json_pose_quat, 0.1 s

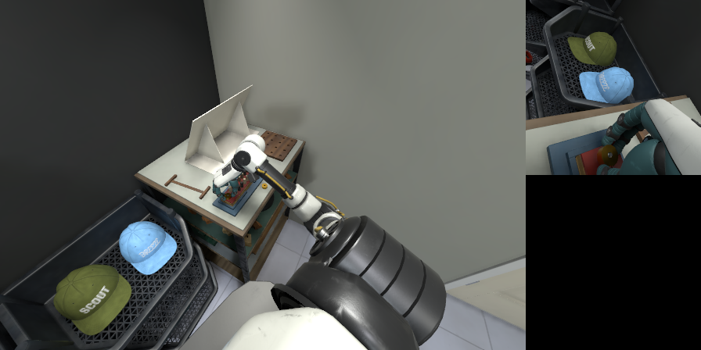R 440 -279 66, 0 -1 -100, 53 85 0, 19, tips 15 29 125, 24 63 126, 6 63 125, -10 40 66, -21 39 59. Base. Head -46 45. Camera 63 -72 603, 48 -50 -72, -72 -70 1
{"arm": {"position": [0.440, -0.279, 0.066], "rotation": [0.003, 0.275, 0.961, -0.002], "gripper": 0.019, "thumb": [0.015, 0.029, 0.125], "index": [0.024, 0.063, 0.126], "middle": [0.006, 0.063, 0.125], "ring": [-0.010, 0.040, 0.066], "little": [-0.021, 0.039, 0.059]}, "base": [0.000, 0.000, 0.000], "head": [-0.800, 0.779]}

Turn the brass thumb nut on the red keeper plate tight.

{"arm": {"position": [0.440, -0.280, 0.066], "rotation": [0.002, 0.350, 0.937, -0.002], "gripper": 0.003, "thumb": [0.015, 0.040, 0.121], "index": [0.023, 0.056, 0.124], "middle": [0.006, 0.059, 0.123], "ring": [-0.010, 0.040, 0.065], "little": [-0.021, 0.039, 0.058]}}
